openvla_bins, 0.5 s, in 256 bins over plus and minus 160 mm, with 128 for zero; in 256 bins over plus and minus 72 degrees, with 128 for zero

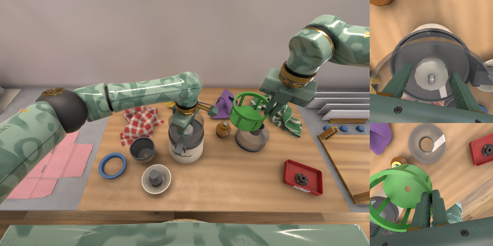R 256 -35 485, 0 58 82, 85 43 -31, 6. L 5 22 609, 0 58 82, -49 71 -50, 64. Base. Head 0 54. Camera 662, 0 -58 -81

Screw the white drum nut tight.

128 128 128 128 128 128 0 128 128 128 128 128 128 92 128 128 128 128 128
